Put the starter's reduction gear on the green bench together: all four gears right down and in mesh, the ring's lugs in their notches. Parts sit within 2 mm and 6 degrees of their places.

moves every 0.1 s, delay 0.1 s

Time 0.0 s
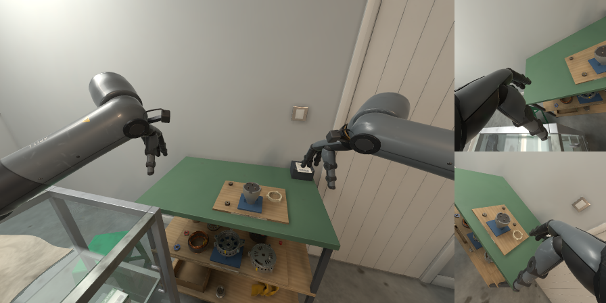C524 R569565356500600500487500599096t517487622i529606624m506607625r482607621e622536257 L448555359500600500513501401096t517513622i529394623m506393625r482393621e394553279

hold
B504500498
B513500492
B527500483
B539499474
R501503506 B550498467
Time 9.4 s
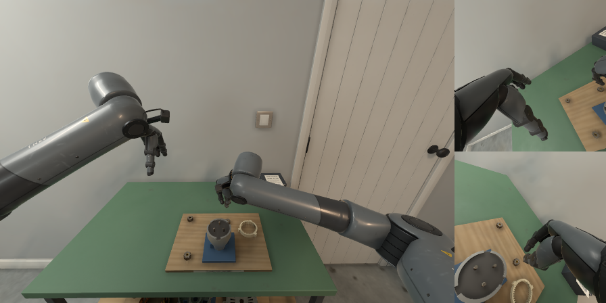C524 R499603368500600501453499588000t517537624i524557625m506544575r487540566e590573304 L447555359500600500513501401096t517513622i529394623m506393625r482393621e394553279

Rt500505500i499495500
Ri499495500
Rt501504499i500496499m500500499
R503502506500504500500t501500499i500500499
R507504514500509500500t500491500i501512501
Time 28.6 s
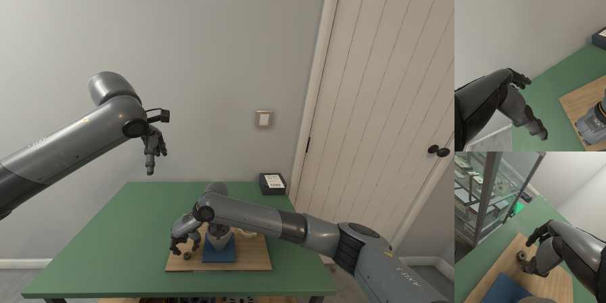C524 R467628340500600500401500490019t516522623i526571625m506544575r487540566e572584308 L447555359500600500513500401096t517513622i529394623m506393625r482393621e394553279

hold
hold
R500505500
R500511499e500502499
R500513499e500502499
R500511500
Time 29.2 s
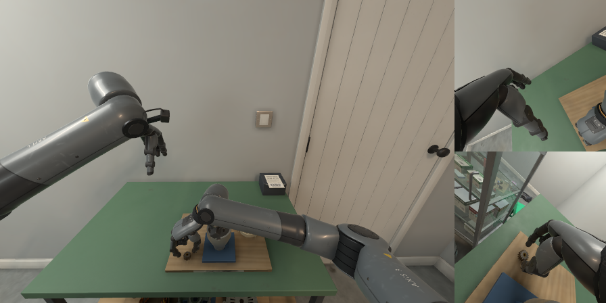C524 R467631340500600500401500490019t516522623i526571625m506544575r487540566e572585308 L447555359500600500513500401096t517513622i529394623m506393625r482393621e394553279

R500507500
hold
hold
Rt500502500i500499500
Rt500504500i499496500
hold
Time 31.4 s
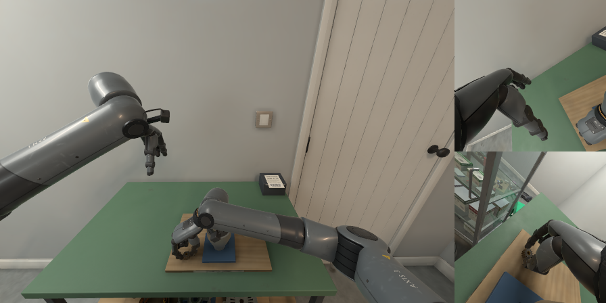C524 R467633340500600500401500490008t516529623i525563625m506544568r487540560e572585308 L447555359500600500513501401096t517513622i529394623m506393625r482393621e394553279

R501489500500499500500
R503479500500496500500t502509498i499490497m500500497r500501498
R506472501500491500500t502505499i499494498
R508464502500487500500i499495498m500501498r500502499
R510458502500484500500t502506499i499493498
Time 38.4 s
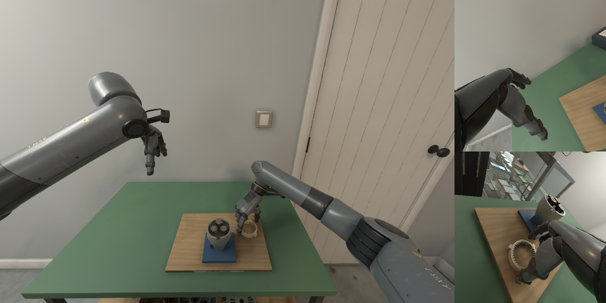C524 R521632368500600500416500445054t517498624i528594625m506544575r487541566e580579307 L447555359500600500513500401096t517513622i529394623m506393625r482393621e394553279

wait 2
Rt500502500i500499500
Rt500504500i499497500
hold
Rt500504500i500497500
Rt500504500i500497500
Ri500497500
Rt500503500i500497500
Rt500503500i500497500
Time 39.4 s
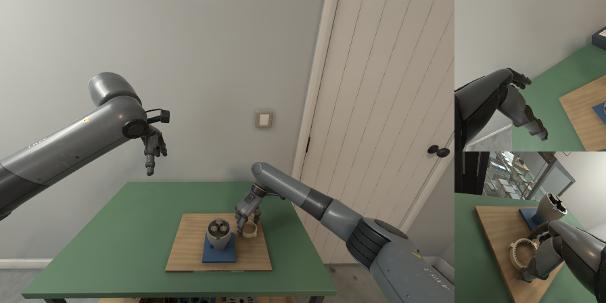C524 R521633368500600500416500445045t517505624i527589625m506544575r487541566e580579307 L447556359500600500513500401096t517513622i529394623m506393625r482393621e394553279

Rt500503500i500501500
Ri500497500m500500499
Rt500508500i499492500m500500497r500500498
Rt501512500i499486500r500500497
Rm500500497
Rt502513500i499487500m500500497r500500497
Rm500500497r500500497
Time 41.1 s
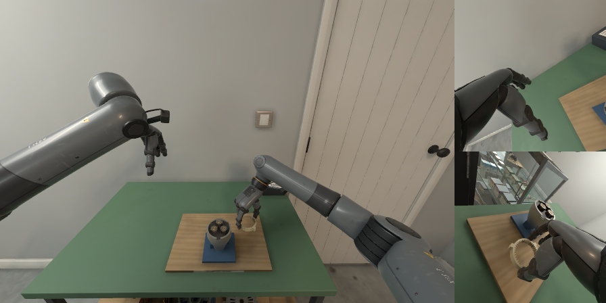C524 R519623367500600500411500454042t516506624i527587625m506544564r487542557e584577306 L447556359500600500513500401096t517513622i529394623m506393625r482393621e394553279

R490456492500517500500
R489460492499517500500e514486495
R485468490499516500500e512488495
R480479486500515500500e510490496
R473489481500516501500
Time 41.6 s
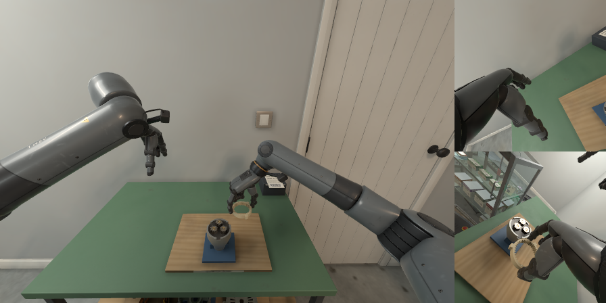C524 R512602362501600500401501484042t516506624i527587625m506544564r487542557e592570304 L447556359500600500513500401096t517513622i529394623m506393625r482393621e394553279

R468498478500516501500
R467506477500515500500
R471511479500513500500
R478512484500510501500
R486510490500506501500
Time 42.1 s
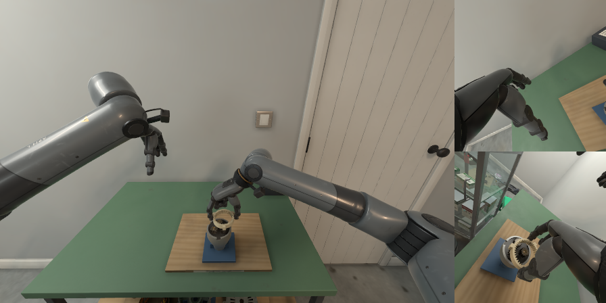C524 R497604351500600500401500510042t516506624i527587625m506544564r487542557e594570302 L447555359500600500513500401096t517513622i529394623m506393625r482393621e394553279

R493505495500503500500
hold
hold
R500500500500500501500
hold
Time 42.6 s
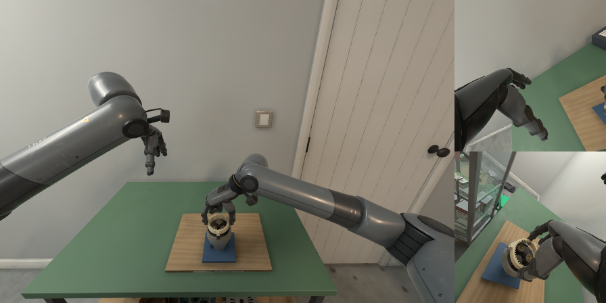C524 R494606349500600500401500514042t516506624i527587625m506544564r487542557e594571302 L447555359500600500513500401096t517513622i529394623m506393625r482393621e394553279

hold
hold
R501500500
R501501500
R501502499500500501500
R500503499
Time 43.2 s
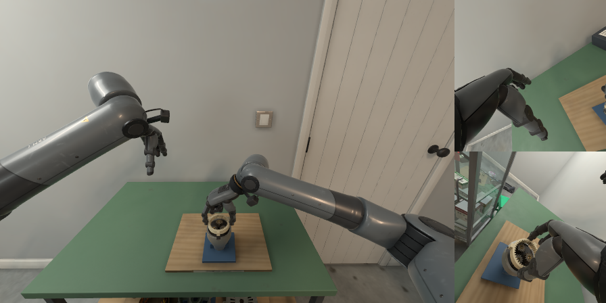C524 R494606349499600500401499515042t516506624i527587625m506544564r487542557e594572302 L447555359500600500513500401096t517513622i529394623m506393625r482393621e394553279

R500503500
R500503500
R500504500
R500504500
R500505500
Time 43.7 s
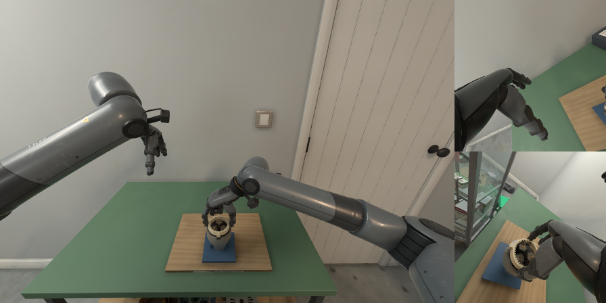C524 R494608349499600500401499515042t516506624i527587625m506544564r487542557e595573302 L447555359500600500513500401096t517513622i529394623m506393625r482393621e394553279

R500505500
R500504500
Rt503513500m500501499r500501499
hold
hold
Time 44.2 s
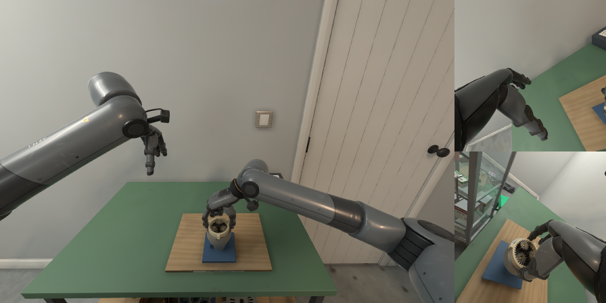C524 R494609349499600500401499515042t516506624i527587625m506544564r487542557e595574301 L447555359500600500513501401096t517513622i529394623m506393625r482393621e394553279

Rt502509500i499492500
Rt500502500i500498500
Rt499499500i500501500
Rt499499500i500501500
Rt500498500i500502500
hold
R500498500
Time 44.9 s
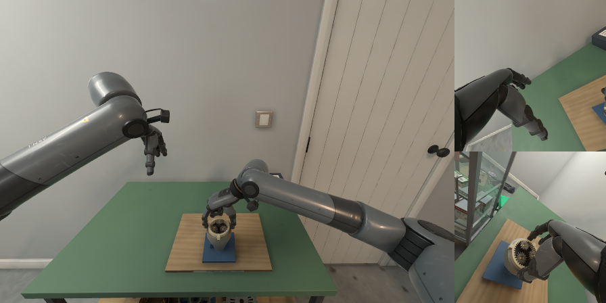C524 R494610349499600500401499515047t516504624i527589625m506545563r486543556e595574301 L447555359500600500513500401096t517513622i529394623m506393625r482393621e394553279

R500493500t500499500i500501500
R502487498t500496500i500503500m500499501r500499501
R508483494500500499500t500490500i501510500m500499505r500499505
R516481489t500485498i501512499m500498507r500498507
R525480483t501488498i501511498m500499507r500498508
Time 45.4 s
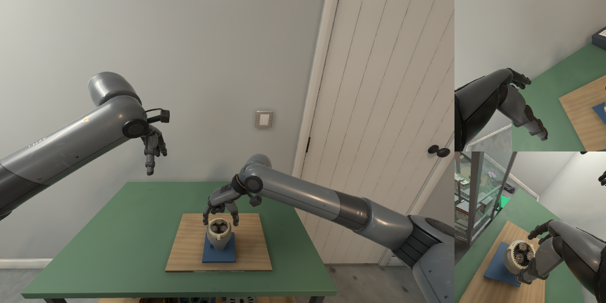C524 R497604347499600500401499515057t516496624i528597626m506544566r487542559e596571301 L447555359500600500513500401096t517513622i529394623m506393625r482393621e394553279

R532480479m500500506r500499505
R536483477m500501505r500500504
R537486476r500500502e531481469
R536488476e528479467
R533490479e524478468
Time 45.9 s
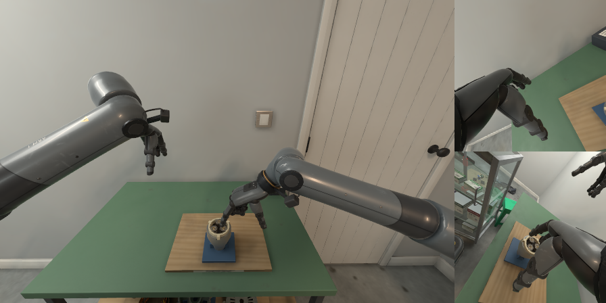C524 R514595336499600501401499515071t517487622i529605624m506544574r487540566e611564289 L447555359500600500513500401096t517513622i529394623m506393625r482393621e394553279

R524493484e516483475
R515495490
R507498495
hold
hold
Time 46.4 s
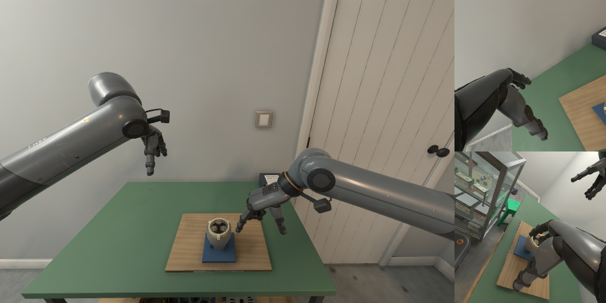C524 R524592330499600500401499515071t517487622i529605624m506544574r487540566e619556276 L447555359500600500513500401096t517513622i529394623m506393625r482393621e394553279

hold
hold
hold
hold
hold
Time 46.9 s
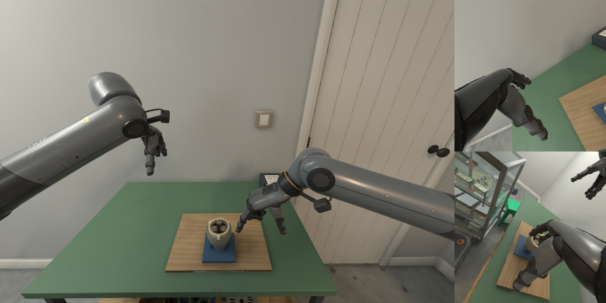C524 R524592330500600500401500515071t517487622i529605624m506544574r487540566e619556276 L447555359500600500513500401096t517513622i529394623m506393625r482393621e394553279

hold
hold
hold
hold
hold
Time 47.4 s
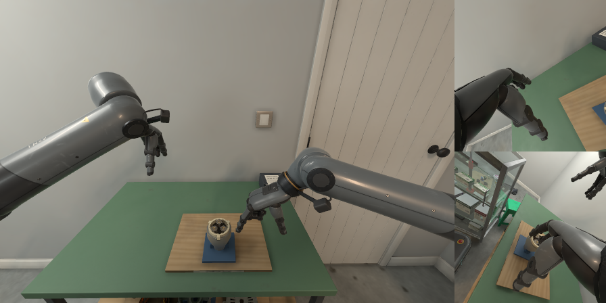C524 R524592330500600500401500515071t517487622i529605624m506544574r487540566e619556276 L447555359500600500513500401096t517513622i529394623m506393625r482393621e394553279

done
